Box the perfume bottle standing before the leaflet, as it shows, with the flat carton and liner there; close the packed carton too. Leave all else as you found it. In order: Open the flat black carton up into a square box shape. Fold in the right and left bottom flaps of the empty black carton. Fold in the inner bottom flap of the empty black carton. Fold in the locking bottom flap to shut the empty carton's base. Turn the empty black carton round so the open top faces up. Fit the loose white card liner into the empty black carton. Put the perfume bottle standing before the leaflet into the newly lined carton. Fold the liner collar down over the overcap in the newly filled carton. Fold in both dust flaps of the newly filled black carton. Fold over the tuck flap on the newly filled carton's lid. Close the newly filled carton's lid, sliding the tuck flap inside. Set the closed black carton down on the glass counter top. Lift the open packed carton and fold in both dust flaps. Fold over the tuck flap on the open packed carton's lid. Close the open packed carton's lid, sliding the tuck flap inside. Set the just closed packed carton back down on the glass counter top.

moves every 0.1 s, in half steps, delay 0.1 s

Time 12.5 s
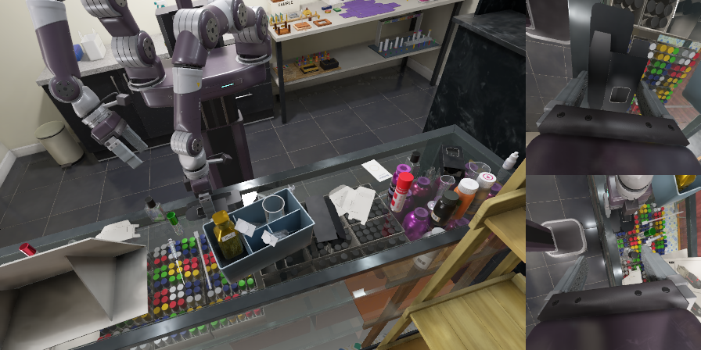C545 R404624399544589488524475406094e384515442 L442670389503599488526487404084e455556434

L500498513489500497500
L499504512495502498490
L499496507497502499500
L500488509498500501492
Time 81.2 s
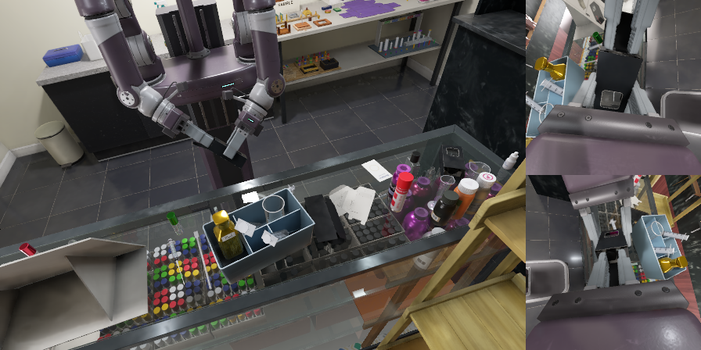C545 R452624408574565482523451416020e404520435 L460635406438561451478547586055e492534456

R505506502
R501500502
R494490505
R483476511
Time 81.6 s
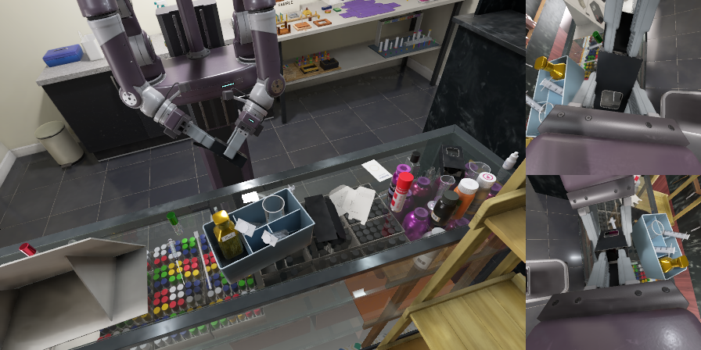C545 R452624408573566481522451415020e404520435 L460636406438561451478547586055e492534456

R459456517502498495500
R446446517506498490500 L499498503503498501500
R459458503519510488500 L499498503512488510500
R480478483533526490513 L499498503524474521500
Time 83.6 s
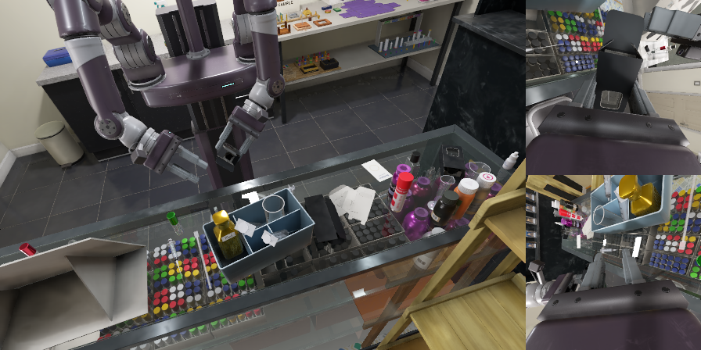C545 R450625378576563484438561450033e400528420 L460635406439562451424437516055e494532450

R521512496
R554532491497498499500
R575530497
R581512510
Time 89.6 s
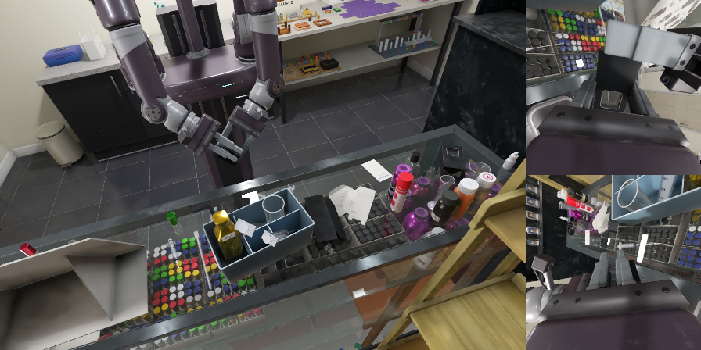C545 R473625393577562485440562450015e416527427 L460636407439562451424437516055e494532450

R496494497485486510500
R489488492468470521500 L495496503499502498500
R469478489453454531500 L475500513498508487500
R444470492445442537500 L451506518494520471500
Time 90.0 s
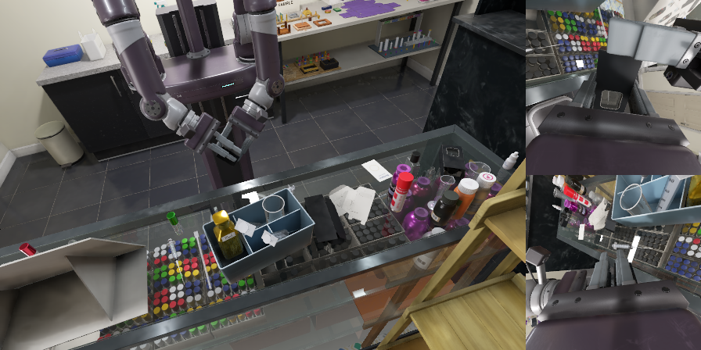C545 R471623392571569486444543429015e414524430 L458636407440563452422440518055e491531451

R411472503443436538500 L438518511491538448500
R387478511449436537500 L440528497491556430500
R379490517460442532500 L459534476497566428500
R383500517469452527500 L482538460501568432500
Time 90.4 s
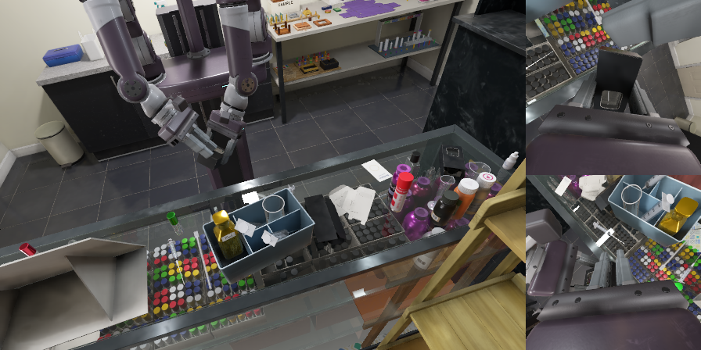C545 R450619393558580486477500403015e404516436 L447641407457584468417477551055e476528451

R407508516479464520500 L502538456501558445500
R430510513485474514500 L510532466502546461500
R443510516490480512500 L511526474505540470500
R446508517492482511500 L511524478506538472500
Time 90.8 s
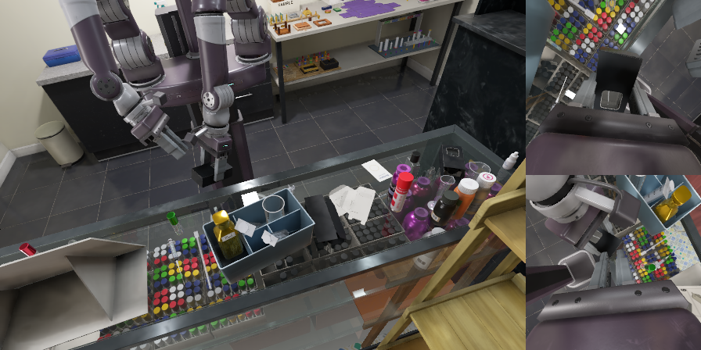C545 R433621395552584487499485401015e397514438 L448649398477596483438498578055e469532441

R430514520490480512500 L511538474510548468500
R404522522487474514500e459500490 L517564467516562460500e485538479
R400524520487474514500 L519578468516552465500e475594455
R416524516490478512500 L513574478508528480500
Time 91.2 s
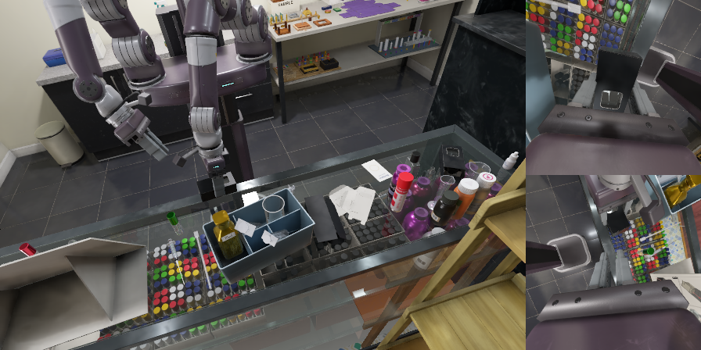C545 R415625398547587487517477404015e389514437 L450661392496600498471501596055e464547432

R448518513495486507500 L507556492
R480506510 L505528502
R500498509499498503500 L505512506500500500500
hold
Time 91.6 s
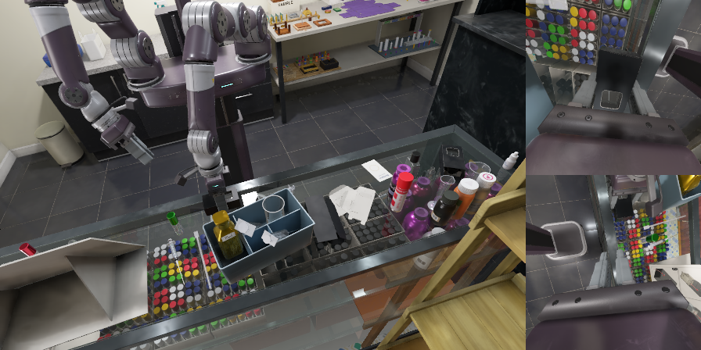C545 R409627400545589488524475406015e386515437 L451669390499600499474501597055e463554430

R501498502
hold
hold
hold
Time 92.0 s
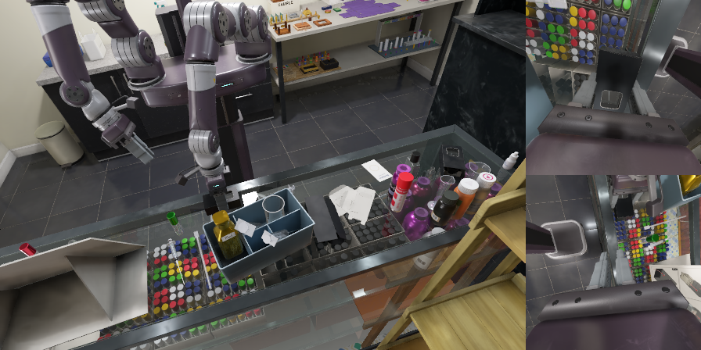C545 R408627399545589488524475406015e386515437 L451669390498600499474501597055e463554429

hold
R505500504
hold
hold
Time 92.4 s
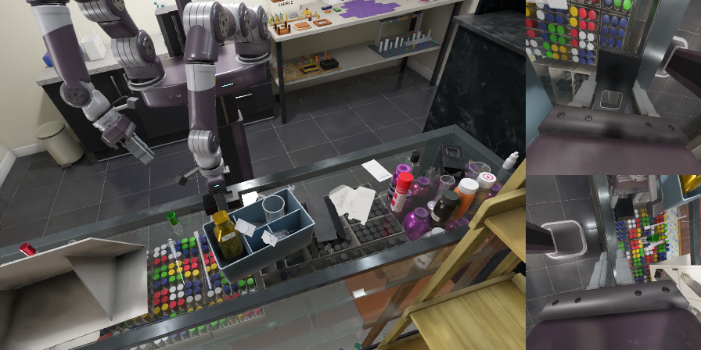C545 R409628400545589488524475406015e386515437 L451669390498600499474501597055e463554430

L501498502500500500500
hold
hold
L502498504
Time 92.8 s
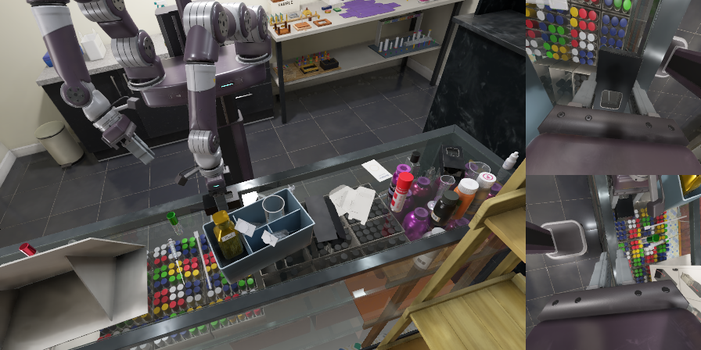C545 R409628400545589488524475406015e386515437 L451669390498600499474501597055e463554430

hold
L502498504500500500519
hold
hold
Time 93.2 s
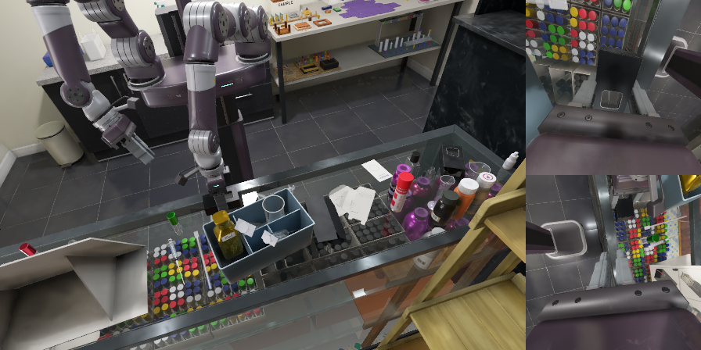C545 R409628400545589488524475406015e386515437 L451669390498600499474501597055e463554430

hold
hold
hold
L502488504
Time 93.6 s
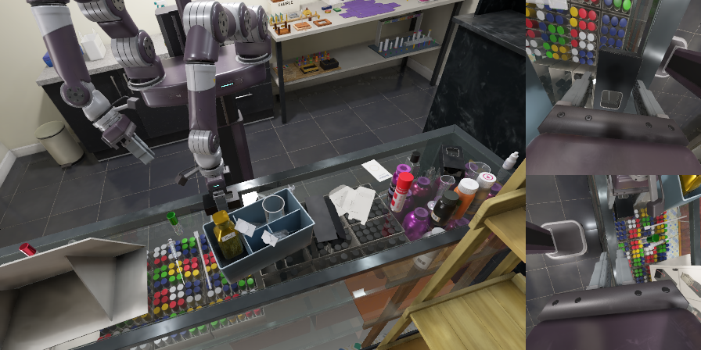C545 R409628400545589488524475406015e386515437 L451669390498600499474501597074e463554430

L503466505501500497500
L513438507501492497500
L532416515500476500500
L559410524501460502500
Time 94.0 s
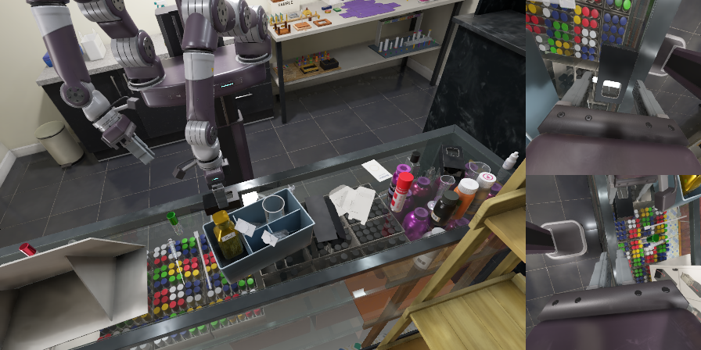C545 R409628400545589488524475406015e386515437 L454658392499600499467501595074e465545433

L583420531501452502500
L600438537502452499500
L607450542502458499500
L610460545502462499500
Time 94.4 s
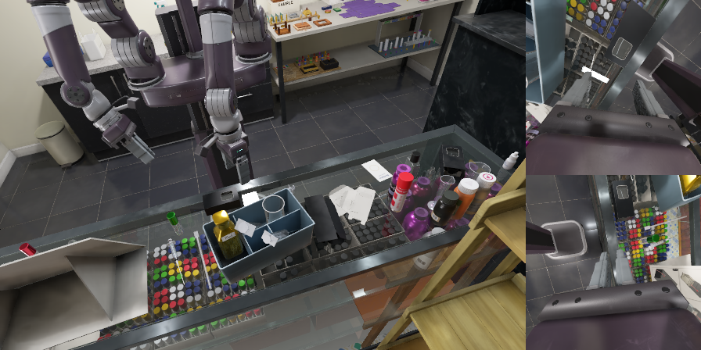C545 R409628400545589488524475406015e386515437 L472644398499600499439500579074e477530440

L612466544502466499500
L615470544504468498500
L617474544501470497500
L617476544501472497500
